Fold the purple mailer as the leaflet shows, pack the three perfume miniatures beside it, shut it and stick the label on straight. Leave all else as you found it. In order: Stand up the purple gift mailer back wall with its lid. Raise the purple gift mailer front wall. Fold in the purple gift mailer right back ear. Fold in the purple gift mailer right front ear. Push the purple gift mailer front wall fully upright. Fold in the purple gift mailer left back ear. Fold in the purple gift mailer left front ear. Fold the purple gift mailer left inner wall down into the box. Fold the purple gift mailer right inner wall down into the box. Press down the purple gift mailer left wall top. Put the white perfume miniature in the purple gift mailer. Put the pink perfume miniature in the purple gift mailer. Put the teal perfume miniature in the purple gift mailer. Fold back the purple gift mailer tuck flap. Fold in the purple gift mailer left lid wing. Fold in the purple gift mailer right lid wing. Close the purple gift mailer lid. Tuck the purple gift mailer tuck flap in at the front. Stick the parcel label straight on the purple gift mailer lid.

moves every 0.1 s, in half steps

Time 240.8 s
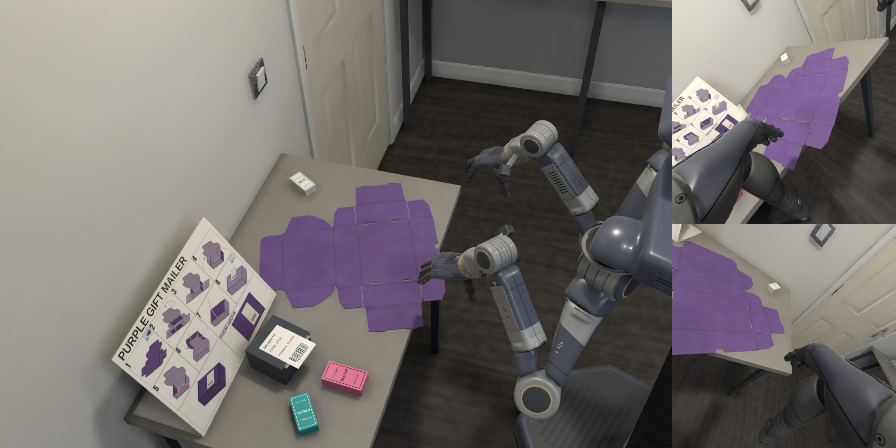C548 R569837581500600500423500564096t515488623i521606624m504606625r487607622l472604602e629840529 L537841506500600500577500436096t515512623i521394624m504394625r487393622l472396602e574842435

R503498499 L503498499t504500500i500497499m500496500r500497499l499498499
Lt518491501i501493497m500485496r498485494l497495497
Lt517489500i502494497m500485495r497485494l496496497
R504500502 Lt513487500i503494497m501485494r497486493l496496497
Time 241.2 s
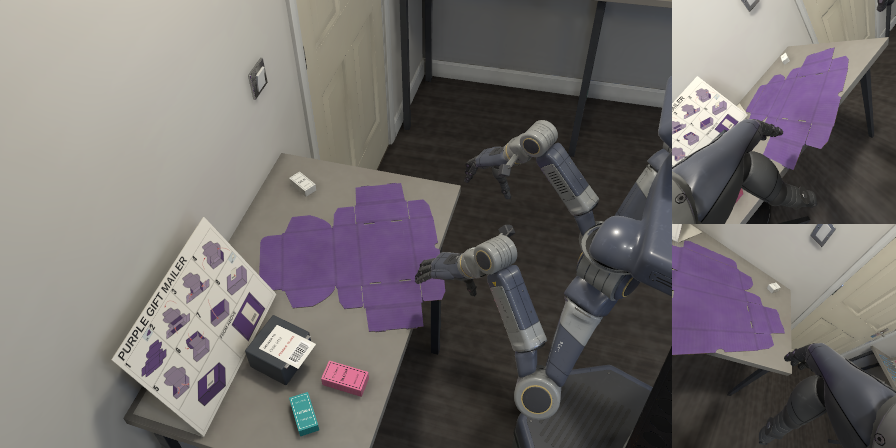C548 R569837581500600500423500564096t515488623i521606624m504606625r487607622l472604602e629840529 L537841506500600500577500436096t532503624i522391623m504380621r485379616l469392600e574842434

L504498502t508490499i502494497m501485493r498486491l497496497
Lm500485492r498487491l497494495
Lt505497499i501494497m500487492r499487490l497494495
Lt506499499i501494497m500491494r499489490l498495495
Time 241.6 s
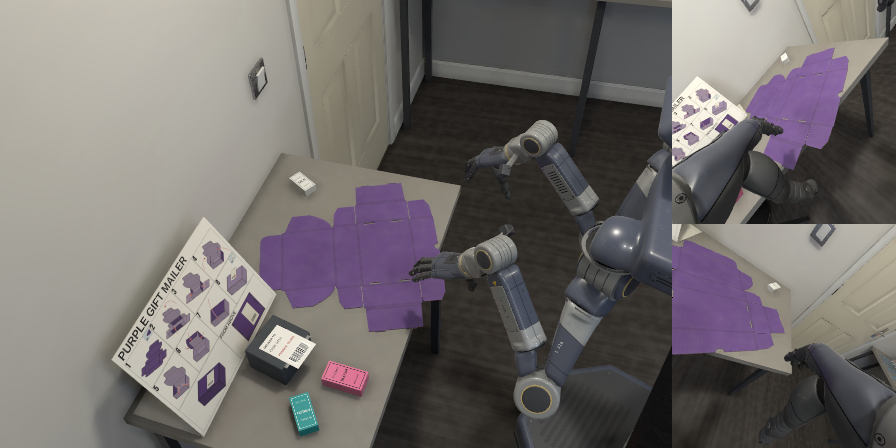C548 R569837581500600500423500564096t515488623i521606624m504606625r487607622l472604602e629840529 L537841506500600500577500436096t538495623i524389622m504363613r483364606l465386595e574842435

Lt508500499i501494497m500494497r499491492l498495494
Lt508500498i500494497m500496498r499495495l498495494
Lt505501499i500494497m500496498l498494493
Lt503503499i500494496m500496497
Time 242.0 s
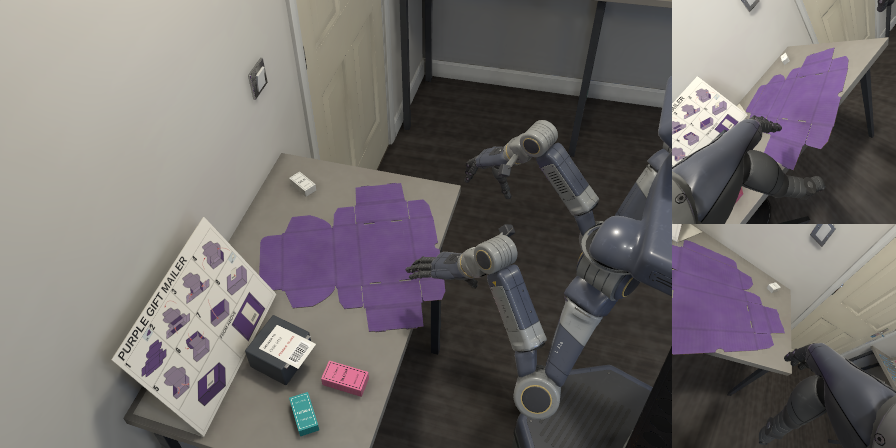C548 R569837581500600500423500564096t515488623i521606624m504606625r487607622l472604602e629840529 L537841506500600500577500436096t547496621i524382619m505355609r482356598l462378586e574842435

Lt503504499i501494496m500496497
Lt503505498i501494496m500496497
Lt503506498m500497498
Lt503508498i500494496m500497498
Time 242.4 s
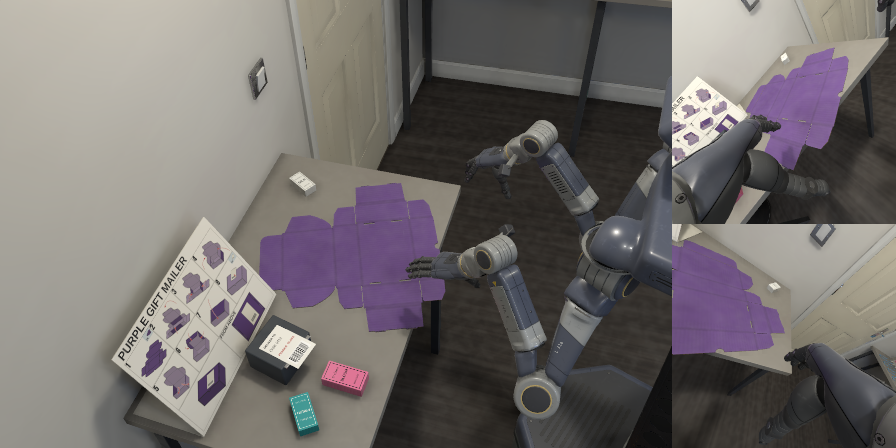C548 R569837581500600500423500564096t515488623i521606624m504606625r487607622l472604602e629840529 L537841506500600500577500436096t551503619i525379617m505350605r482356598l462377585e574842435

L504498500t503508498i500494496m500497498
Lt503504499i500494496m500497497
L504498500t503499499i501494496
Lt503498500i501494496
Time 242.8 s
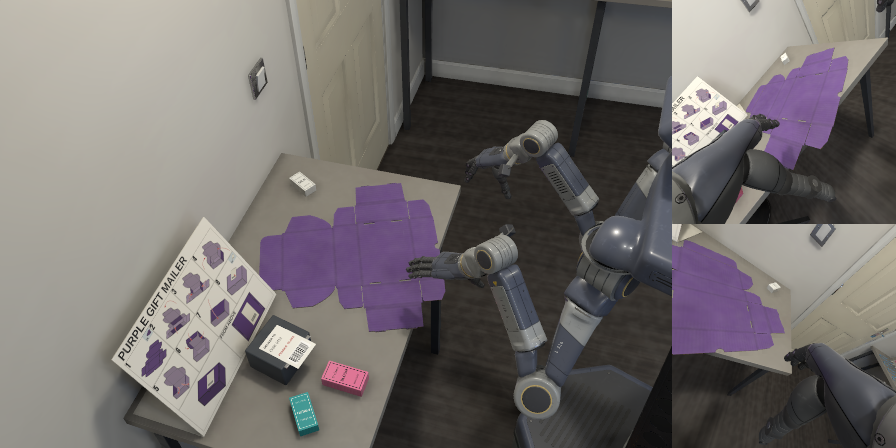C548 R569837581500600500423500564096t515488623i521606624m504606625r487607622l472604602e629840529 L537841506500600500577500436096t555508618i525374613m504347602r482356598l462377585e574842435

Lt503499500i501495496
Rt514506501i501509496m500511498r499512496l497506496 Lt503500499i500495495
Rt518510501i502506498m500515496r498515494l496504497 Lt505499498i500495495
Rt516511500i503506497m501515495r497515493l495504497 Lt506498498
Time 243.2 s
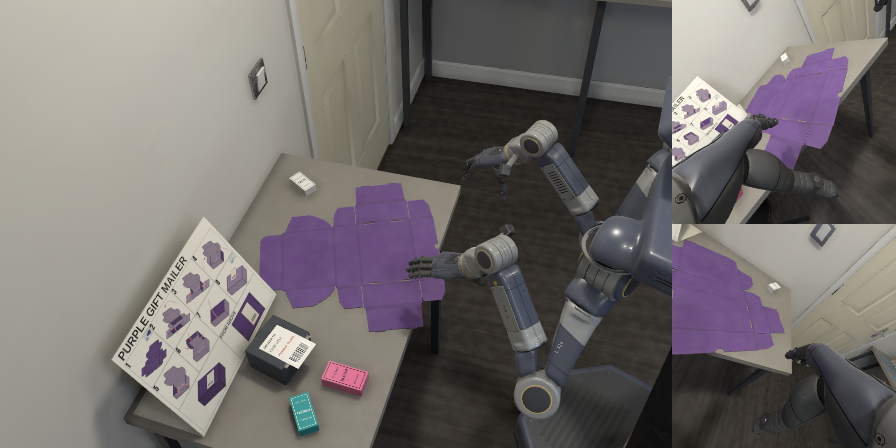C548 R569837581500600500423500564096t527493624i522610622m504616624r487617618l470607600e629840529 L537841506500600500577500436096t559507617i525371611m504347602r482356598l462377585e574842435

Rt510511499i502506497m501515494r497514492l496504497 Lt504499499i501495495
Rt507508499i501506497m500515493r498514491l498504497 Lt504499498i501495495
Rt505504499i501509495m500514492r499513490l499504497 Lt505499498
Rt506502499i501508495m500512492r499512489l499504497 Lt505498498i500495495
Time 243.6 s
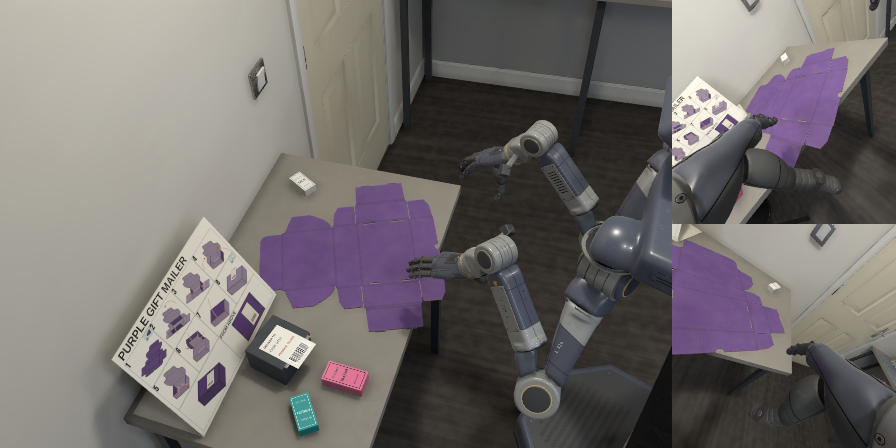C548 R569837581500600500423500564096t539504623i524620618m504637614r483636606l467608600e629840529 L537841506500600500577500436096t566505614i526368609m504347602r482356598l462377585e574842435

Rt508500498i501507495m500509494r499510490 Lt504499498i500495495
Rt508500498i501509494m500506496l498504497 Lt505499498
Rt506499498i501510492m500505497l498504497 Lt504499498i501495495
Rt503498499i501509492m500504497l499504496 Lt504499498i501495495
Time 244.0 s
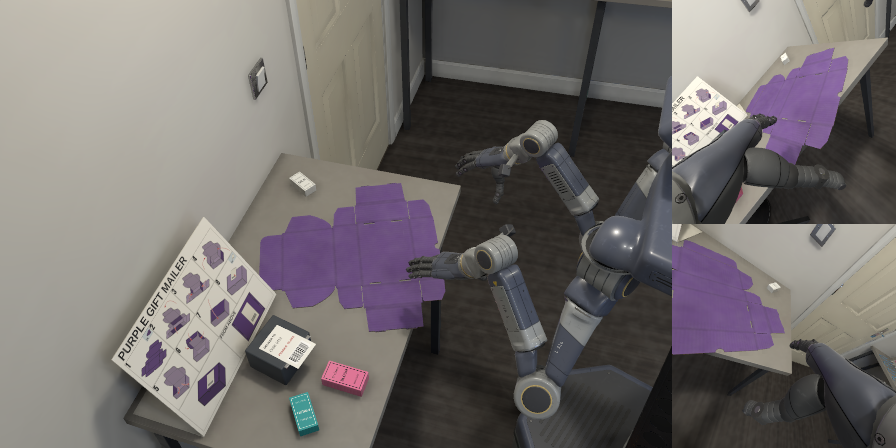C548 R569837581500600500423500564096t548504621i526631609m504646608r483644598l465613596e629840529 L537841506500600500577500436096t572504612i526366608m504347602r482356598l462377585e574842435

Rt503496499i501508493m500504497l499504496 Lt505498497i501495495
Rt503496499i501510490m500504497l499504496 Lt505499497i500495495
Rt503496499i501509491 Li500495495
Rt503496499m500503498 Lt504500498i500495495
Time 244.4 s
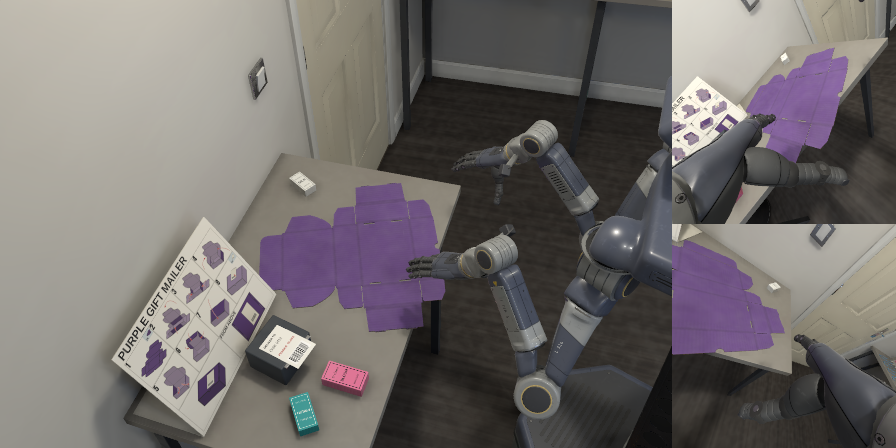C548 R569837581500600500423500564096t551498620i527643598m504650604r483644598l465615595e629840529 L537841506500600500577500436096t577502608i526363604m504347602r482356598l462377585e574842435

R504498500t503495499m500503498l499504496 Lt504500498i501495495
Rt503496499m500503498 Lt505499497i501495495
R504498500t503498499m500501499l499504496 Lt506497495i501496494
Rt503499499l498504496 Lt507496495i501496495
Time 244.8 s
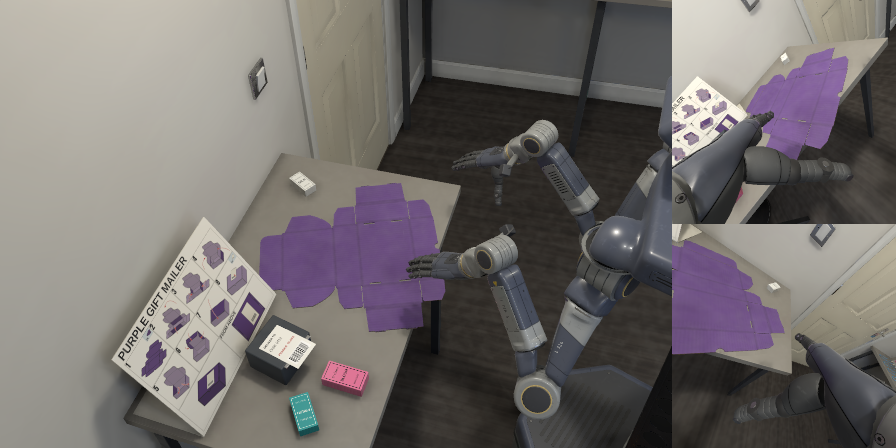C548 R570837581500600500423500564096t555494618i527644597m504653602r483644598l464617592e629840529 L537841506500600500577500436096t584500604i527358599m504347602r482356598l462377585e574842435

Rt503499499 Lt505498496i500496494
Rt503499499l498504496 Lt503500497
R502498501t504500499l499503496 Lt504500497i500497496
R499494502501498503500t505501498l499503496 Lt503500497
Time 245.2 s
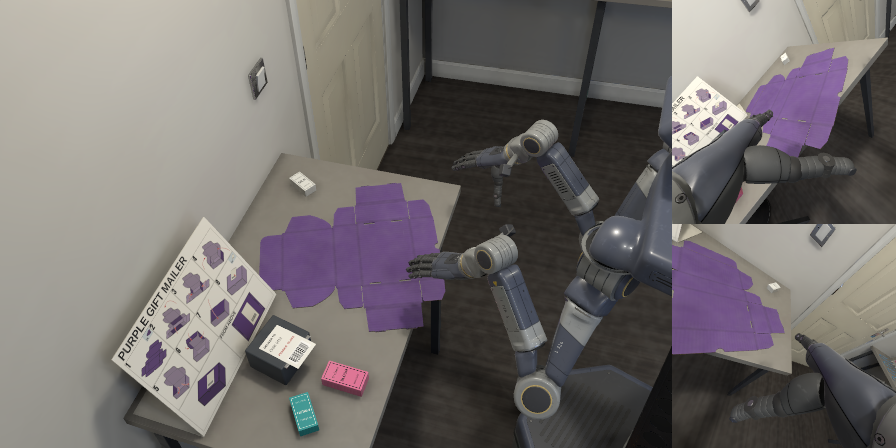C548 R569836581500600500423500564096t560494617i527644597m504653602r483644598l463621589e629840529 L537841506500600500577500436096t590499600i527356597m504347602r482356598l462377585e574842435

R494488504500496504500t506502498l499503496 Lt503500497
R486482507501494507500t506503498e490496518 Lt504498496
R479474508503490508500t505502498l499503496e488498527 Lt503499497
R474468510504488511500t506502497l499503496e484496532 Lt503500497
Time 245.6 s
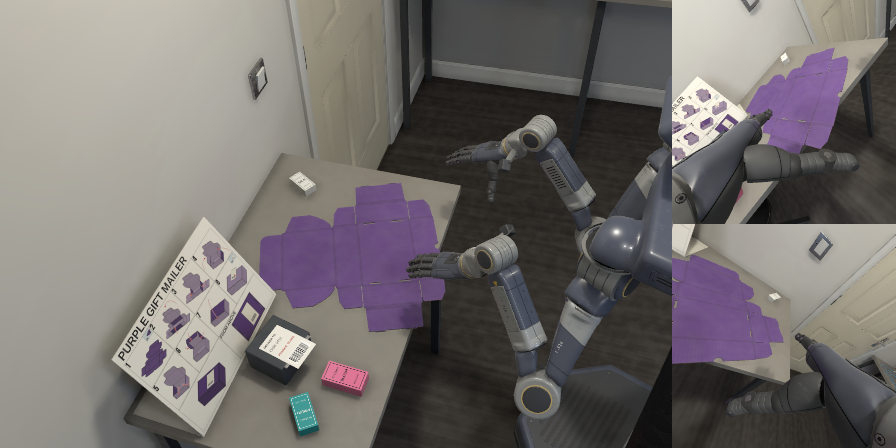C548 R565832583495600502419495559096t567496614i527644597m504653602r483644598l462622587e627839532 L537841506500600500577500436096t594498595i527355595m504347602r482356598l462377585e574842435

R470460513505486513500t505501497l499503496e481492538 Lt504502496
R469454517505484513500t504500498l499503496e480490546 Lt507502493
R466448518507480514500t503500498l499503496e479490552 Lt510500488
R467446521511478516500t503500498l499503496e481490559 Lt511496486
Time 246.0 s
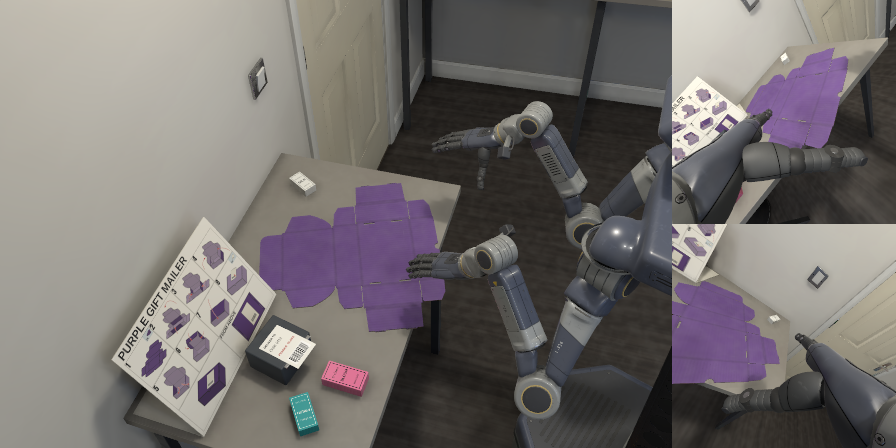C548 R558823586486599505414486549096t572497612i527644597m504653602r483644598l462624585e623837541 L537841506500600500577500436096t601499588i527355595m504347602r482356598l462377585e574842435

R469444521513478515500t504500498l499502497e485488565 Lt508488488
R472444525514476513500l500501499e489486574 Lt506483488
R476444529515476511500t504500498l500499501e493484580 Lt504482489
R482450531516476509500t505502497l501498502e500484585 Lt504486489
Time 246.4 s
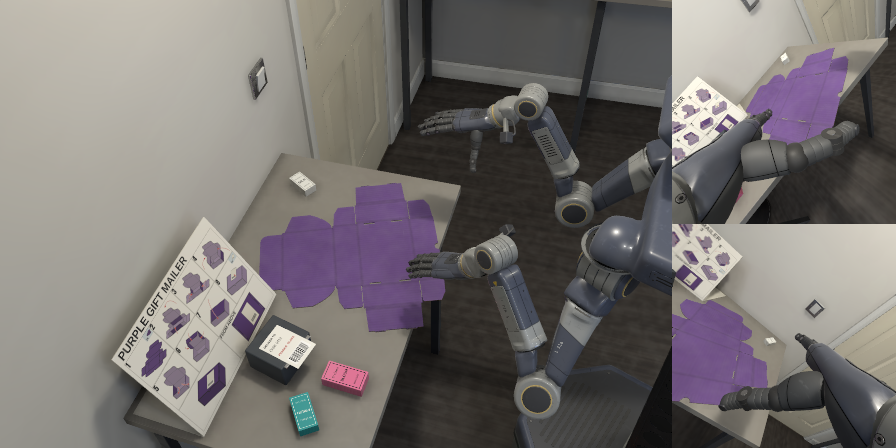C548 R550810592475596513408472528096t577497609i527644597m504653602r483644598l461625583e620834557 L537841506500600500577500436096t612479570i527355595m504347602r482356598l462377585e574842435

R488458532517474505500t506503496e508482591 Lt503490490
R494468534519474502500t506503496l500499501e516482594 Lt503493491
R501478538519476497500t504501497e524480596 Lt502495492
R508490543516476494500t504500498e535478596 Lt502496493
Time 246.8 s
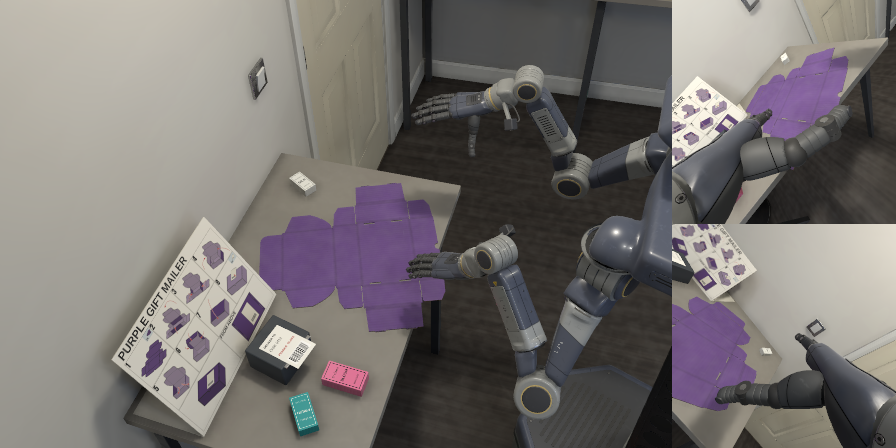C548 R548804600473594521405471506096t584500604i527644597m504653602r483644598l461623585e623830577 L537841506500600500577500436096t615470558i527355595m504347602r482356598l462377585e574842434

R517502547514478489500t503500497e544476594
R526516551513480486500t505502496e555476589 Lt501498497
R534528556509482484500t507503494e563478584 Lt500498497
R543536560504486480500t504500496e569476578
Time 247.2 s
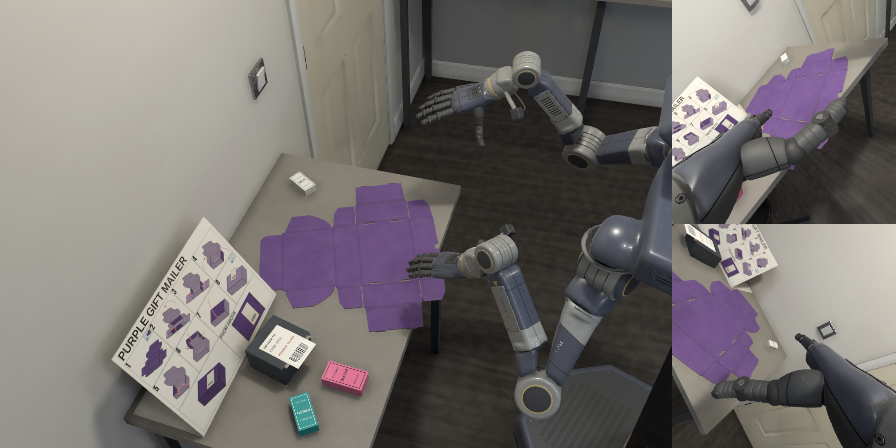C548 R554808612480594526402482490096t591502599i527644597m504653602r483644598l461623585e634825597 L537841506500600500577500436096t616467554i527355595m504347602r482356598l462377585e575842434

R552544560501488478500t504500496e574474571 Lt500499498
R560548561497490477500t504501496e579474565 Lt501499497
R567552562494494478500t503501497e581474555
R574552561492498479500t504500497e580474546 Lt501499497
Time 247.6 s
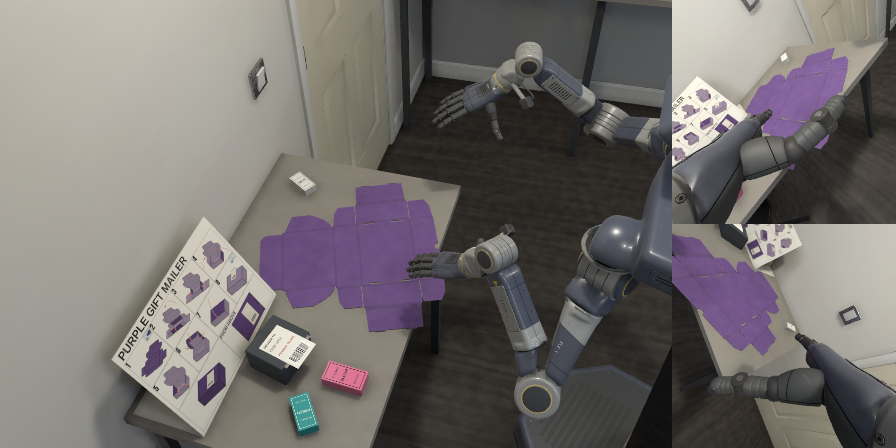C548 R567820626496597524401499484096t595502595i527644597m504653602r483644598l461623585e651819612 L537841506500600500577500436096t617466550i527355595m504347602r482356598l462377585e574842434

R578552556489500480500t505498494e580476537 Lt500498498
R581550550486502481500t508499491e577476529 Lt500498498
R578546545486502483500t511505486e569478522 Lt500499497
R575542539487504485500t512509483e565480515 Lt501499497
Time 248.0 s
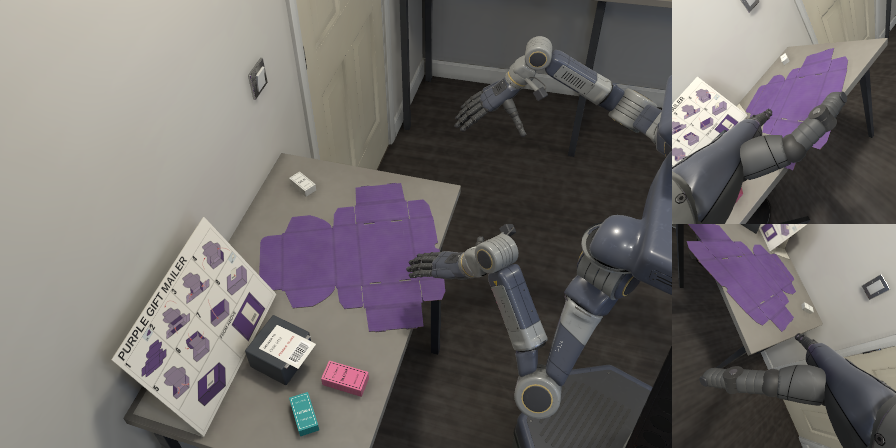C548 R585831637510599514402512485096t606505583i527644597m504653602r483644598l461623585e668814618 L537841506500600500577500436096t617464547i527355595m504347602r482356598l462377585e574842434

R571536533488506488500t509513486e558480512
R563530525487506490500t506516487e551484507 Lt500498497
R554526521489506491500t503517490e541484505
R546520516492504494500t502513491e531488503 Lt500499498
